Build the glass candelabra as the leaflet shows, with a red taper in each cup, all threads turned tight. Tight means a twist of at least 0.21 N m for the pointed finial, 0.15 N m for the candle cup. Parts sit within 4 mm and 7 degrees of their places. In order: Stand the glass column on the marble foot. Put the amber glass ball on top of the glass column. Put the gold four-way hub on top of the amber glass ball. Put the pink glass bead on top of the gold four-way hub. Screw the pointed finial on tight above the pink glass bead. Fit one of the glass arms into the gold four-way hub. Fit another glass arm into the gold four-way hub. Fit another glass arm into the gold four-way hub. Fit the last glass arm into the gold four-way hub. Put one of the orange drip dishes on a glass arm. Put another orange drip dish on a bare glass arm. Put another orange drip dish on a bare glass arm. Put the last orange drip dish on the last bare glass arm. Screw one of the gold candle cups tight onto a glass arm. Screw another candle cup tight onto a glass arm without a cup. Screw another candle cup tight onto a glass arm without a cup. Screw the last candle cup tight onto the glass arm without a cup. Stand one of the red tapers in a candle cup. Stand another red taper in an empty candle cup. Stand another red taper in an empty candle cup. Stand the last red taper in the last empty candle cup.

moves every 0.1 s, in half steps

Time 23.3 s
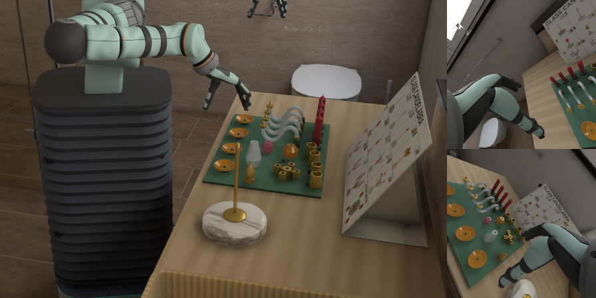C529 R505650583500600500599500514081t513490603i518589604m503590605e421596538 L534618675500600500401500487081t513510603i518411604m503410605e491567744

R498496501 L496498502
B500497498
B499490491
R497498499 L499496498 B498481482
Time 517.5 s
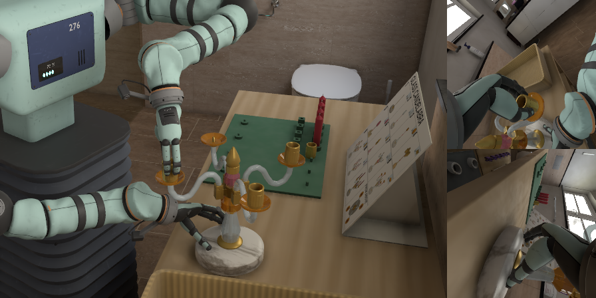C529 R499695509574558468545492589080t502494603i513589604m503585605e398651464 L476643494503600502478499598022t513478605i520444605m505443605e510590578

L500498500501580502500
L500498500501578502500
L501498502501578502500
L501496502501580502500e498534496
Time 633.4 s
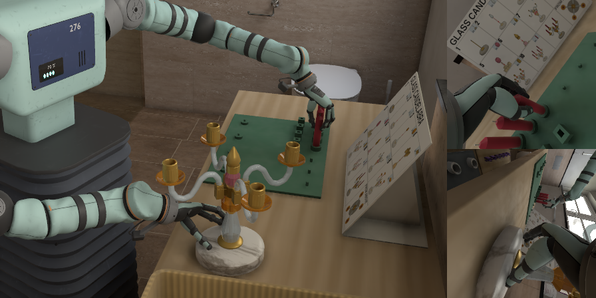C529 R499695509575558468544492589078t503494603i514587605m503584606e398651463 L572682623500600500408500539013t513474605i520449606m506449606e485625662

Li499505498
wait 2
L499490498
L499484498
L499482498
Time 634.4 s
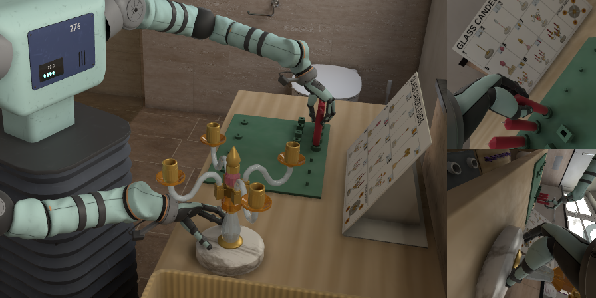C529 R499695509575558468544492589078t503494603i514587605m503584606e398651463 L572677623500600500408500540013t513474605i520449605m506449606e486622664

L499456494
L490448476500504500500
L482440455499510498500
L477434438499514498500t501488496
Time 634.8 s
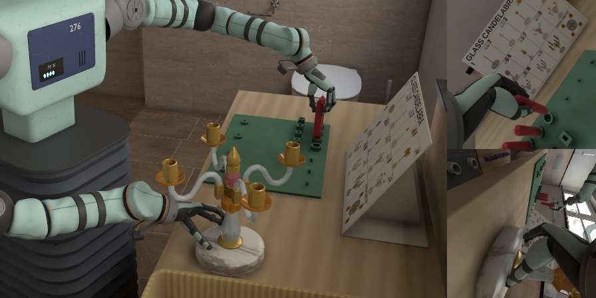C529 R499695509575558468544492589078t503494603i514587605m503584606e398651463 L570667618501600500410501543013t513474605i520449605m506449606e486616666

L473430426499516498500t501487496i499506498m499507497
L471428421499516498500t501485495i499507497m499508496
L471428421499516498500t501485495
L471428421497516499500e522484482
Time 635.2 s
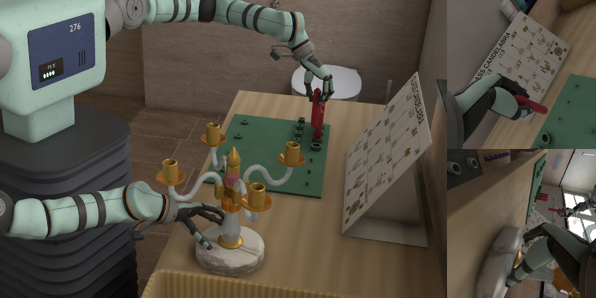C529 R499695509575558468544492589078t503494603i514587605m503584606e398651463 L564652602503600500415502553012t513474605i521449605m505449605e490609664

L470428419498518501500i498507498
L470430419499518498500
L469434417499518498500
L467440414497518499500
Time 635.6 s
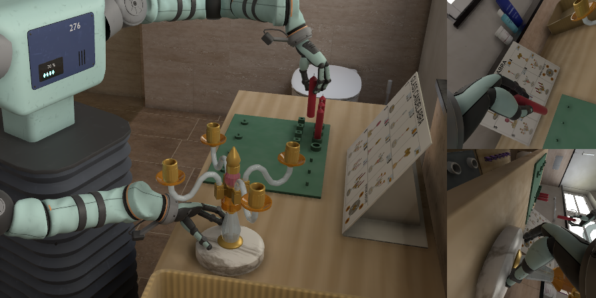C529 R499695509575558468544492589078t503495603i514587605m503584606e398651463 L557637584503600499423503564012t513474604i520449605m505449605e496606658

L468446411497518499500
L467452409497518499500
L464456404497520499500
L463464402496520497500
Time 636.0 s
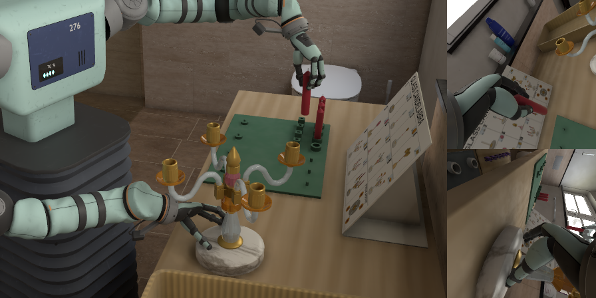C529 R499695509575558468544492589078t503494603i514587605m503584606e398651463 L550627564504600497433505574012t513474604i520449605m505449605e504605647

L463470402496520497500e535512428
L463476402497522499500e532514423
L462478400497522499500t500487496i499506498m500507497e528512418
L461478398496522497500t500490497i499505498m500506498
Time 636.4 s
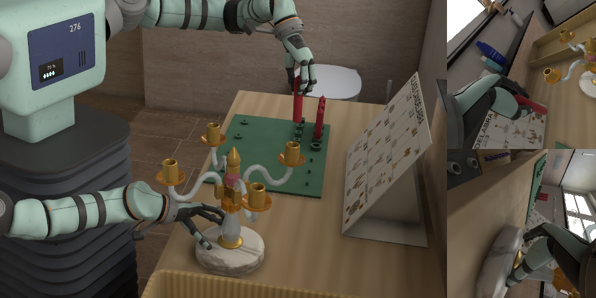C529 R499695509575558468544492589078t503494603i514587605m503584606e398651463 L542621542505600495446507584012t513474604i520449605m505449605e511607630

L462480400496520497500t500489497
L462480400496520497500t500487496i499506498m500507497
L462476400497520499500t500486495i499507498m500508497
L463476402497520499500t500485495
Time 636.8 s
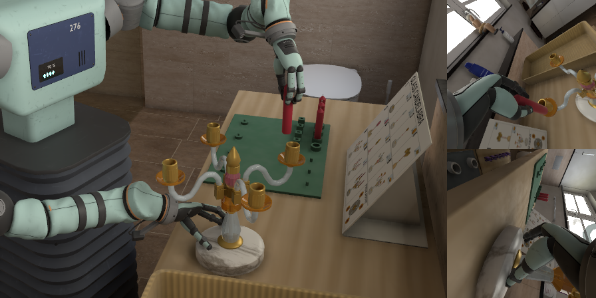C529 R499695509575558468544492589078t503495604i514587605m503584606e398651463 L534617520505600493459509591012t513474604i520449605m505449606e515606610

L463476402496522497500
L463474402495522498500m500508496
L464472404495520498500
L464472404495520498500e479488407
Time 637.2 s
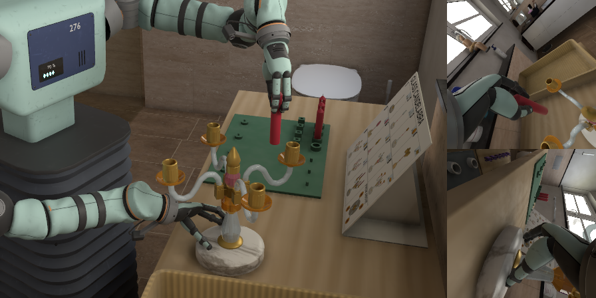C529 R499695509575558468544492589078t503495604i514587604m503584606e398651463 L526612498504599490475511596012t513474604i521449605m505449606e513603590

L464476404497520499500
L467482405497518499500
L471492416495516498500
L482522447495510498500
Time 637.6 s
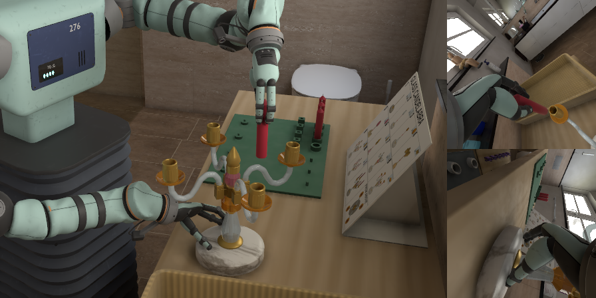C529 R499695509575558468544492589078t503495604i514587604m503584606e398651463 L518608478503599488489512599012t513474604i521449605m505449605e506599571

L494546480497504499500
L501546497t500488496m500507497
L502532504t500490497i498505498m500506498
L501516502
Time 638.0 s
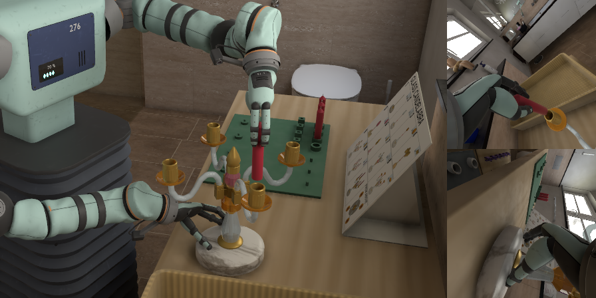C529 R499695509574558468545492589078t503495604i514587604m503584606e398651463 L517617475503599487491513599012t513474604i520449605m505449605e505604570

hold
hold
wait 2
L501498502
L502500504
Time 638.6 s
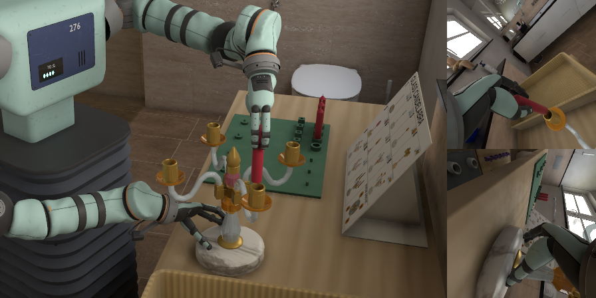C529 R499695509575558468545492589078t503495604i514587604m503584606e398651463 L517618475503599487491513599013t513474604i520449605m505449606e505605570

hold
hold
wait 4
L500500500499500498500
L498504501498500496500
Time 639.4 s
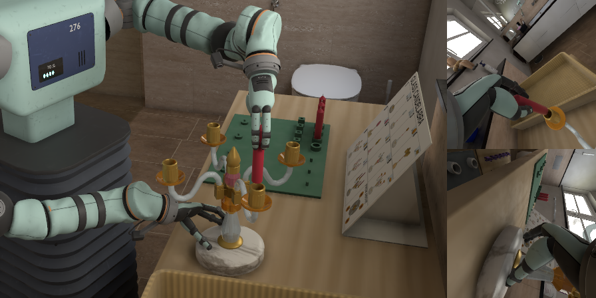C529 R499695509575558468545492589078t503495604i514587604m503584606e398651463 L517618475504599487491514599013t513474604i520449605m505449606e505605571

L498506501497500495500
L498506501497500495500
L499508503498500496500
L499506503
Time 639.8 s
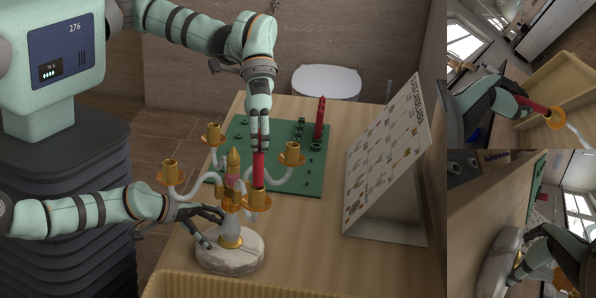C529 R499695509575558468545492589078t503495604i514587604m503584606e398651463 L517620475507599485492516598013t513474604i520449605m505449606e506607572

L500504500
L500502500
L499502503
L499500507
